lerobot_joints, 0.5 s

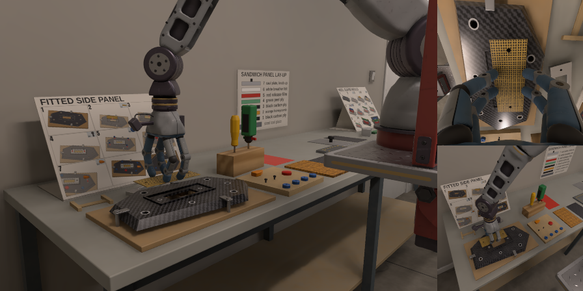R joints -39 45 105 0 30 39, 630 351 94, 1 1 -100, 100 0 1, 40, tips 18 -27 146, 18 29 146, -18 29 146, -18 -30 146. Torso joints 544. Camera -37 820 311, 71 -68 -18, -69 -72 0
{"j1.pos": -39.2, "j2.pos": 44.6, "j3.pos": 104.6, "j4.pos": -0.1, "j5.pos": 30.1, "j6.pos": 39.0, "grip.pos": 32, "thumb_x.pos": 18.4, "thumb_y.pos": -27.3, "thumb_z.pos": 146.0, "index_x.pos": 18.4, "index_y.pos": 28.6, "index_z.pos": 146.0, "middle_x.pos": -18.4, "middle_y.pos": 28.5, "middle_z.pos": 146.0, "ring_x.pos": -18.4, "ring_y.pos": -30.3, "ring_z.pos": 146.5, "t1.pos": 543.6}

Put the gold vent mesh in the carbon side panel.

{"j1.pos": -39.3, "j2.pos": 43.8, "j3.pos": 109.3, "j4.pos": -0.1, "j5.pos": 26.6, "j6.pos": 38.9, "grip.pos": 20, "thumb_x.pos": 18.4, "thumb_y.pos": -18.4, "thumb_z.pos": 143.7, "index_x.pos": 18.4, "index_y.pos": 13.6, "index_z.pos": 142.0, "middle_x.pos": -18.4, "middle_y.pos": 13.5, "middle_z.pos": 142.0, "ring_x.pos": -18.4, "ring_y.pos": -13.3, "ring_z.pos": 142.3, "t1.pos": 543.5}
